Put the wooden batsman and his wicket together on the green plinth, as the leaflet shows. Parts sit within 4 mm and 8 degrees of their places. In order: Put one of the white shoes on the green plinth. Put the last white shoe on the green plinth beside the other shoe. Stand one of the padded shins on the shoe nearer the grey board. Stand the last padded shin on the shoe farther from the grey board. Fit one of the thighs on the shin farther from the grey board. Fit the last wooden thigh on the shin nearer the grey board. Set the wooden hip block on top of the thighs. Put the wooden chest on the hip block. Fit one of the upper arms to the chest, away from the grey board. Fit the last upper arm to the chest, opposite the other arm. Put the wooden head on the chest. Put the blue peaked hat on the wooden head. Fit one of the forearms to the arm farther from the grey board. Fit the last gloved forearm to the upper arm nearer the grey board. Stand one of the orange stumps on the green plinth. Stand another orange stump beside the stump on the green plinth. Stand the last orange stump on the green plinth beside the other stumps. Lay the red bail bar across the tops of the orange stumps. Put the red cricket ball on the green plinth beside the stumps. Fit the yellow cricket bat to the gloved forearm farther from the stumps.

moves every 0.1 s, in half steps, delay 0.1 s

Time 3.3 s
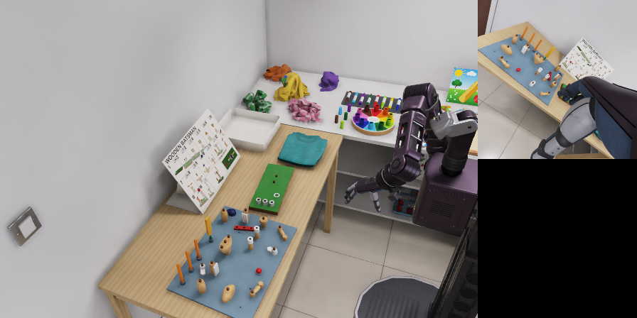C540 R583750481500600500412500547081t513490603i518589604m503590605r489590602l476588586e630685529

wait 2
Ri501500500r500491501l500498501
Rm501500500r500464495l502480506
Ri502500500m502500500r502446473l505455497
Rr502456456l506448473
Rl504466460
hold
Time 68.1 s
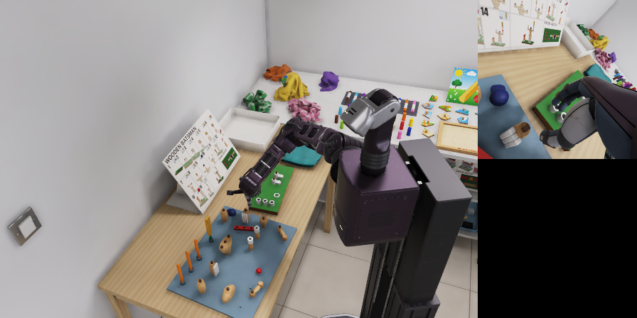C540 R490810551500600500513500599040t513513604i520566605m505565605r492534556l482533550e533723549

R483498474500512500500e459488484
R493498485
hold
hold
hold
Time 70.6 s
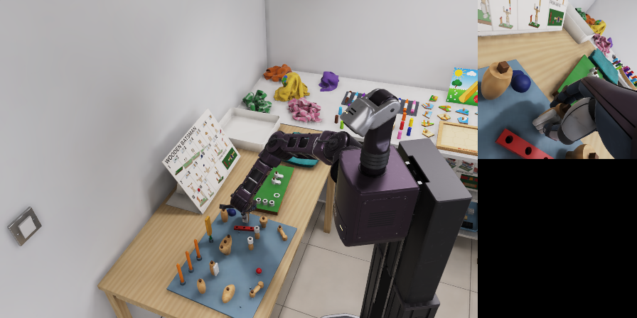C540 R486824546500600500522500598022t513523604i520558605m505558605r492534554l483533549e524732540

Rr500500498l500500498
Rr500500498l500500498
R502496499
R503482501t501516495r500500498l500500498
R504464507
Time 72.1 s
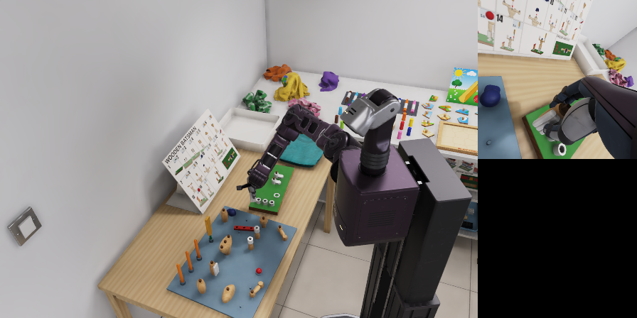C540 R495808563500600500476500597022t512523604i520557605m506558605r491535547l482535543e544712557

R523474537500460500500
R523476537500460500500
R523476539500462500500
R523476539500462500500
R525478538500462500500
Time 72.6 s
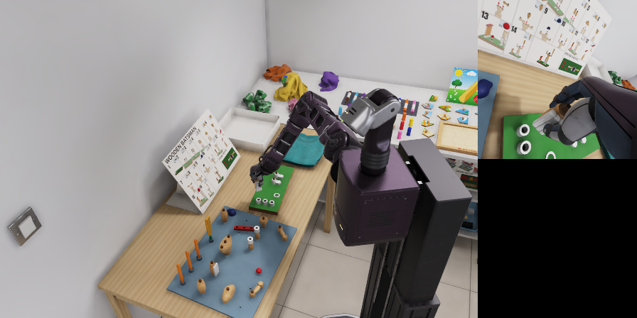C540 R501802573500600500445500584022t512523604i520557605m506558605r491535547l482535543e555703560

R525478538501462502500
R523478539501462502500
R523478539500462500500t503516495r500501499
R523480539500462500500
R521480539500462500500
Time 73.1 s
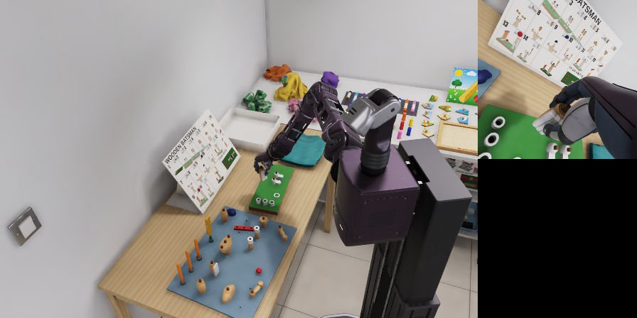C540 R507796583500600500420500560022t513523604i520557605m506558605r491536547l482535543e562696561

R523480537500464500500
R523482537500466500500
R525484536500466500500e558540496
R525486538500462500500e550546492
R522488535500462500500e530548494
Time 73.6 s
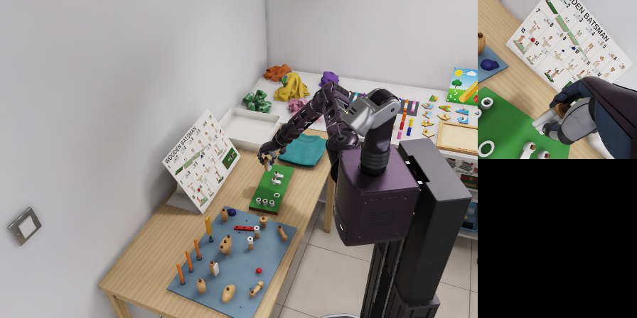C540 R513793593501600500407500536022t514523604i520557605m506558605r491536547l482535543e572699561

R520490534500466500500
R517488532501472502500e514556491
R518488534501480502500e516570484
R516496522500490500500t501516496i498491497e508562487
Re500532494
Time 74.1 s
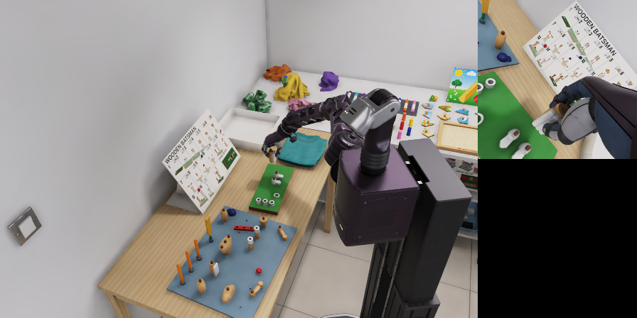C540 R519790603500600500400500509022t514523604i520557605m506558605r491536547l482535543e578715558

hold
hold
hold
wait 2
R497498497
hold
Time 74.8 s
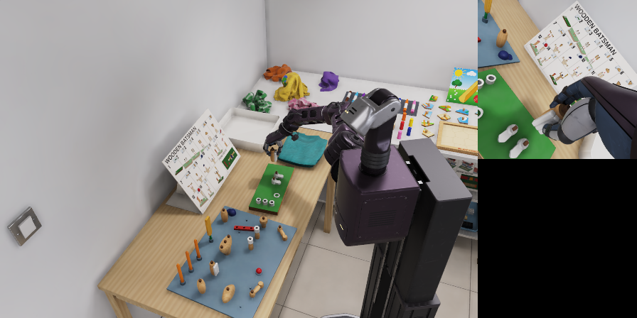C540 R519791604500600500400500508022t513522604i520557605m506557605r491536547l482535543e579716558

hold
hold
R501500496
R501510496e498514501
R499528496e496532501
R499544496e494548500
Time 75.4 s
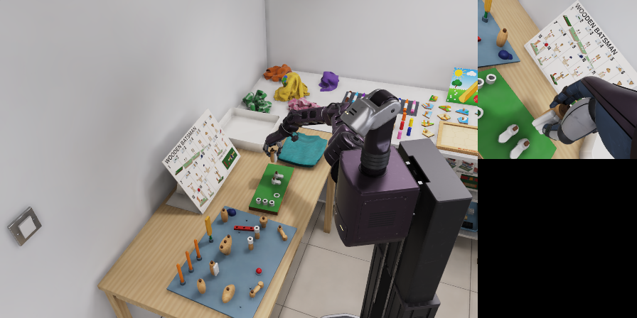C540 R519793603500600500400500508022t513522604i520557605m506557605r491536547l482535543e578719557

R499550498t500517495i499492498e494558496
R499544498e495554497
R499542496e496548499
R499530496e499532504
R499516496e499518504
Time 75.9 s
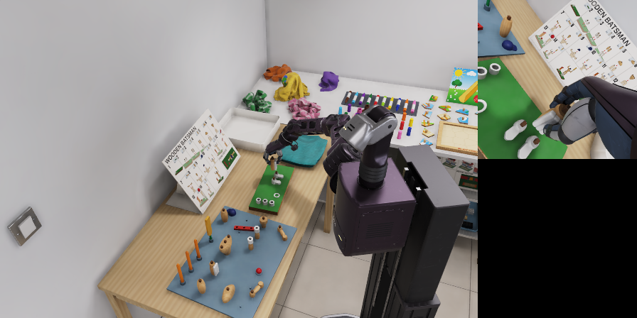C540 R519805604500600500400500508022t512522604i520557605m506557605r491536547l482535543e578731557

Re499506503
hold
hold
R502506487500504500500
R503514476501508502500
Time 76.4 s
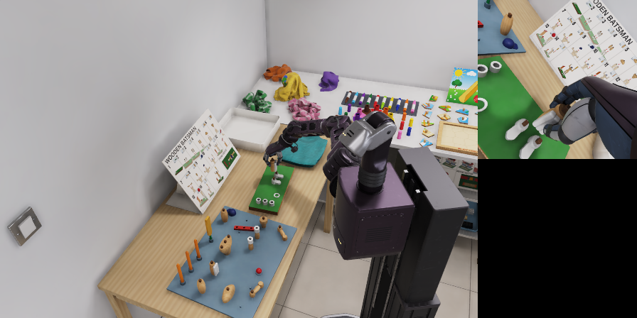C540 R519806603500600500400500509022t512522604i520557605m506557605r491536547l482535543e579731558

R503522476501512504500
R501526483501512504500e518528486
R499522490e511540484
R498516494e506534485
R499510496t503517495e499526492
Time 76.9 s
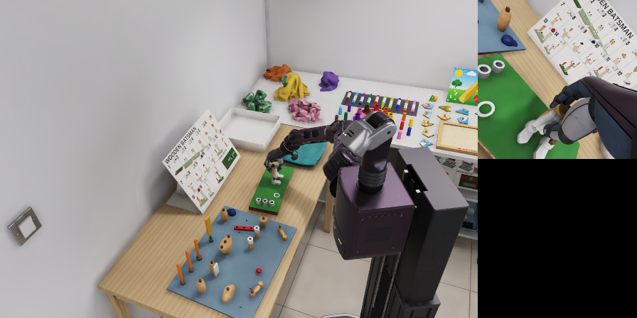C540 R519812600498600501401497516022t512522604i520557605m506557605r491536547l482535543e583736555

R499508498e499520492
R499508498e496518493
R501508497e496520493
hold
R499504496
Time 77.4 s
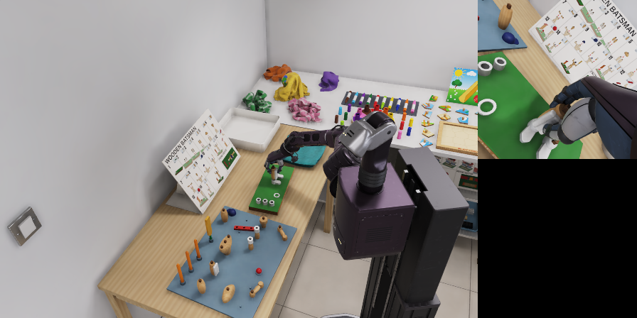C540 R519814600498600501401498516022t513522604i520557605m506557605r491536547l482535543e583741553

hold
hold
hold
R499500498
R499504498
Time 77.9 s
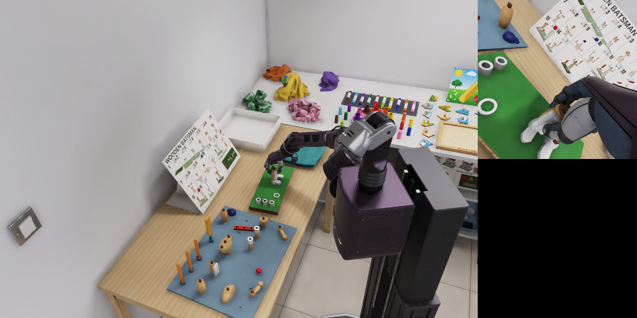C540 R519814600498600501401498516022t513522604i520557605m506557605r491536547l482535543e583741553

R499508498e496518493
R499508496t501513496i499494498m499494498e497520491
Rt500504499i500498499m500498499
Rt500499500i500501500m500501500
Rt500497500i500503500m501503500
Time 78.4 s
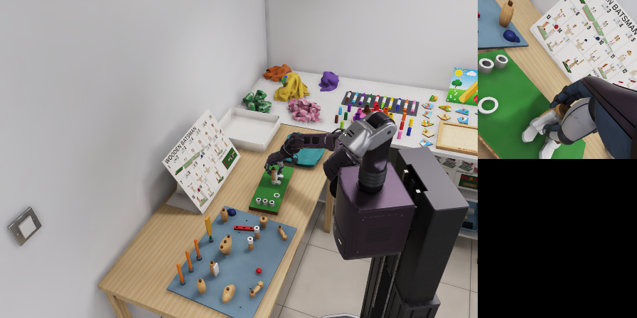C540 R519815599498600501401497516024t513521604i520558605m505558605r491536547l482535543e582743552

Rt500495500i500505500m500505500
Rt500494500i500506500m500506500r500499503l501498502
Rt500496500i500503500m500503500l501498503
R499498498r500498506l500499504
R499496498r500499503l500499503
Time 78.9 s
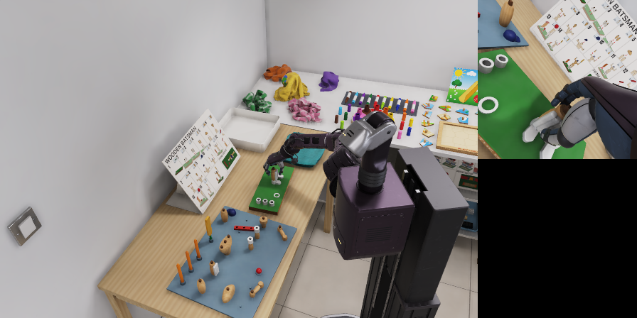C540 R519816599498600501401498516036t513515604i520563605m506564605r492535549l482533545e582743552

R499478498
R499458496r500500502l500500501
R494442487l500500501
R485440473500502500500t500498500i500503500m500502500l500500501
R467454446500504500500r500500502l501500501
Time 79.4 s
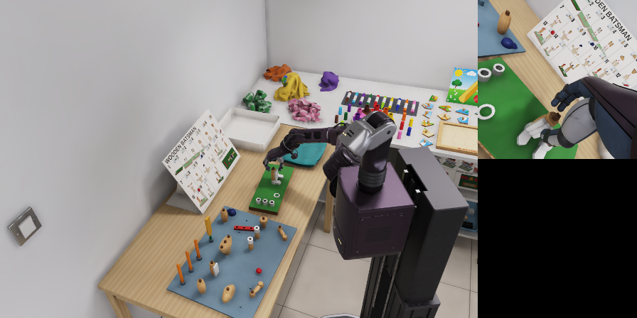C540 R518806598498600501401498517036t513515604i520563605m506564605r492534554l482533548e587735554

R455474422500504500500l501500501e504446513
R461490433l500500501
R476498459500502500500l500500501
R489500478
R492498482500502500500
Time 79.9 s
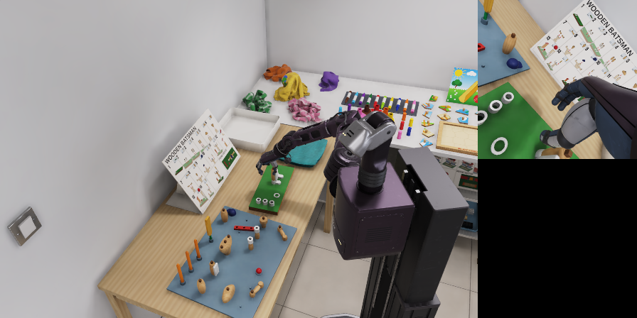C540 R511803585498600501402498519040t513513604i520566605m506565605r492534555l482533550e586725557

R492498482
R490496482
R491486490503502501500e475454513
R491486490
R488502477497500499500
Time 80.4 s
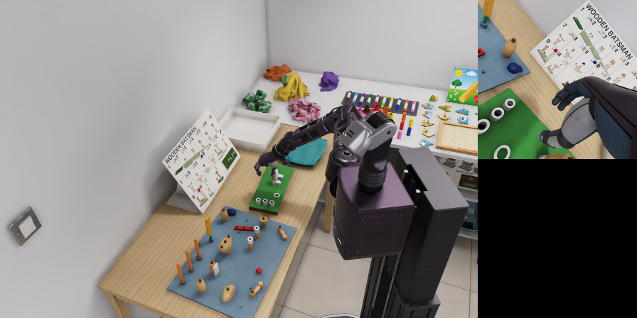C540 R509801582498600502402497520040t513513604i520566605m506566605r492534555l482533550e582717559

R485504473
R487502475500502500500
R489502474502504499500
R484506463
R479508454501506497500
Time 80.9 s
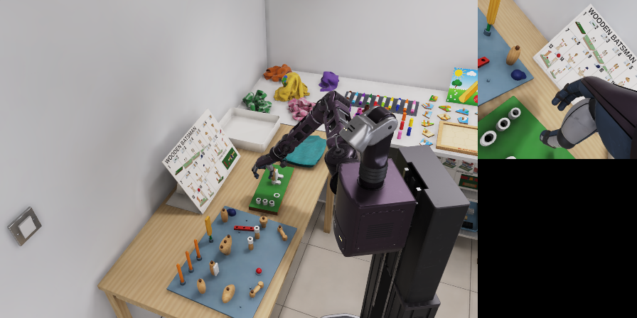C540 R506801577497600500402497521040t513513604i520566605m506566605r492534555l482533550e567704561

R477506451
R480500452501504497500
R472496448500504500500e469496495
R459498427500506500500e460500492
R447502410499506498500
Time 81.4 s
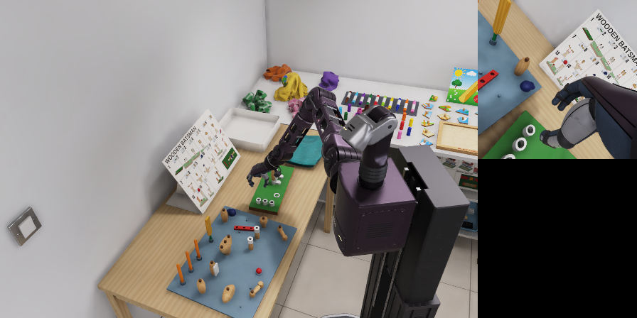C540 R499802564497600501403497525040t513513604i520566605m506566605r492534555l482533550e557702560

R442500401499508498500
R442500401500508500500
R446504400500508500500
R446504402499506498500
R444504401499506498500
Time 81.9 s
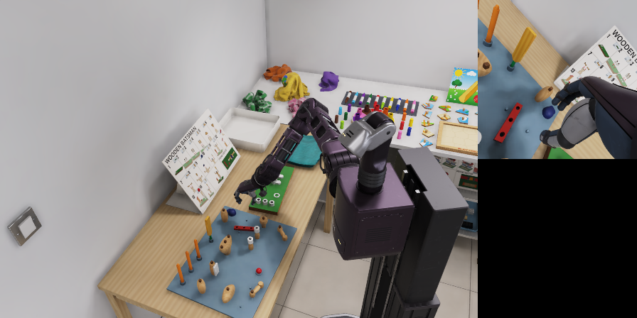C540 R485803539499600501405499532040t513513604i520566605m506566605r492534555l482533550e554719560

R444504401500508500500
R445506402500508500500
R444508401500508500500e452612444
R443508399500506500500
R442508401500506500500
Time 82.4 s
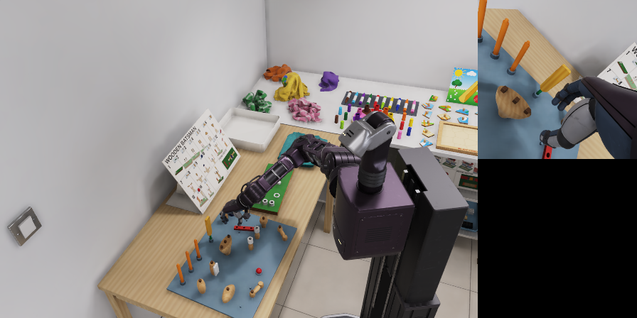C540 R471805514500600500407500538040t513513604i520566605m506566605r492534555l482533550e545750548

R445510402500508500500
R447512404500508500500e415530435
R450514407500508500500e394478455
R455514422e396456465
R463514439500504500500e425470464
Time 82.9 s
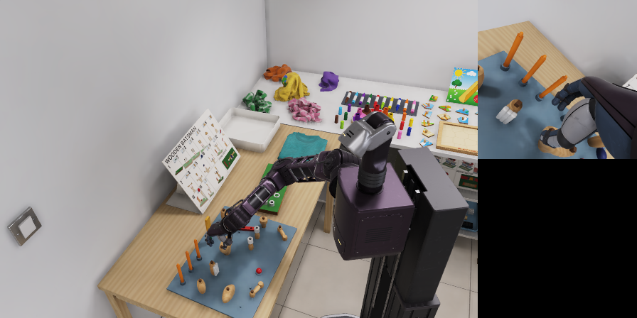C540 R459808493501600500410500543040t513513604i520566605m506566605r492534555l482533550e528757535

R475510458e456488468
R490504476e479496482
hold
hold
hold
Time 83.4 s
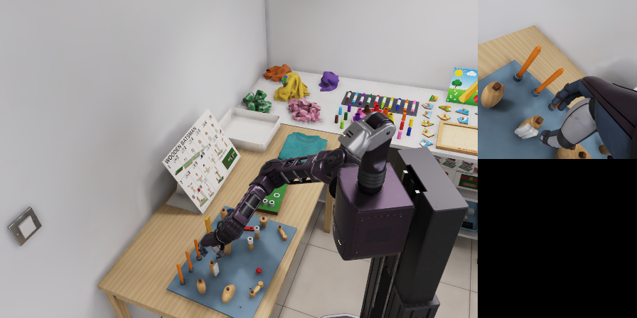C540 R454810485501600500410500544040t513513604i520566605m506566605r492534555l482533550e517753528

hold
hold
R504500499
R504502499
hold
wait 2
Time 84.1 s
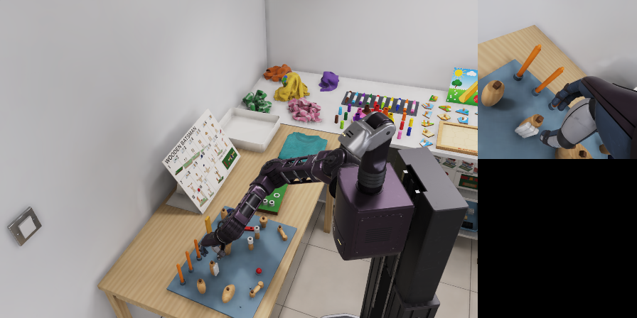C540 R455810485501600500410501544040t513513604i520566605m506566605r492534555l482533550e517753528

R501516491500502500500
R502536487
R502548487
R501548491501500502500
R501542496
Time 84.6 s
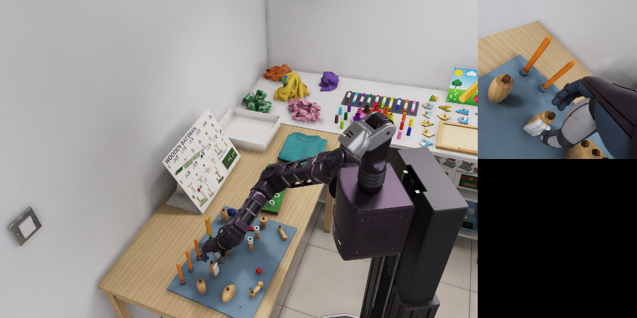C540 R455819483501600500411500545040t513513604i520566605m506566605r492534555l482533550e517758525

R501534497t500505500i500495500m500495500
R502524499
R500514500
R500508500t500505500
R501502497t500499500i500501500m500501500
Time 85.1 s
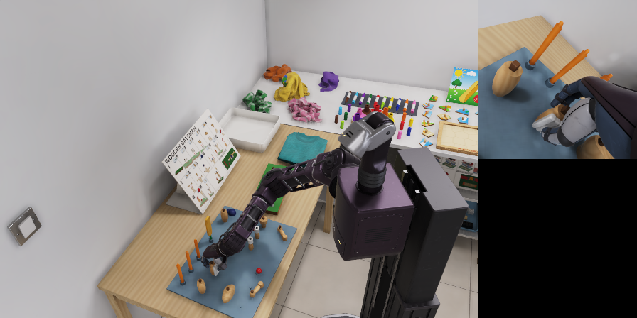C540 R455825483500600500411500545030t513518604i520561605m506561605r492534555l482533550e518760523

Rt500506499i500497500m500497500
Rt500504500i500496500m500496500
hold
Rt500498500i500499500m500501500
Rt500506499i500499500m500498500
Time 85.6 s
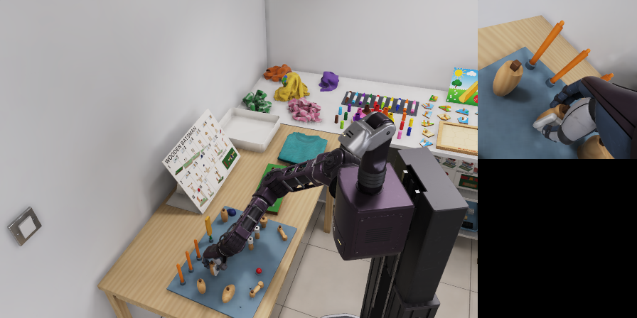C540 R455825483500600500411500545026t513520605i520558605m506559605r492534555l482533550e518760523

Rt501513496i499496499m499495498r500500498l500500498
Rt502518495i499493498m499492497l501500498
Ri499492498m499492497r500500497
Ri499491498m500491497l501501498
Rt501515496r500500498
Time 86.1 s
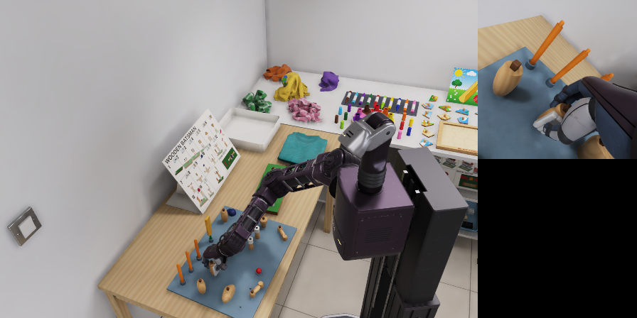C540 R455825483500600500411500545022t513523604i520558605m505558605r492534553l483533547e518760523

Rr500500498l500500498
Rr500500498l500500498
Rt500510497i499495499m500494498r500500498
R502488499r500500498l500500498
R502468499r500501498l500501498
R505446509e496472527
